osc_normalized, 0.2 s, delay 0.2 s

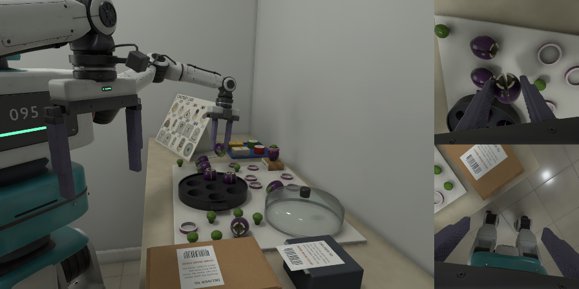R 302 41 257, 0 0 -100, 0 -100 0, 128. L 132 720 109, 4 -24 -97, 55 81 -18, 48. Base. Camera 707 -259 455, -49 82 -28, 85 52 2

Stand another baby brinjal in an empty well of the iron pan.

[0.000, 0.000, 0.000, 0.000, 0.000, 0.000, -1.00, 0.024, -0.228, 0.037, -0.042, 0.306, 0.289, 0.29, 0.000, 0.000, 0.000]
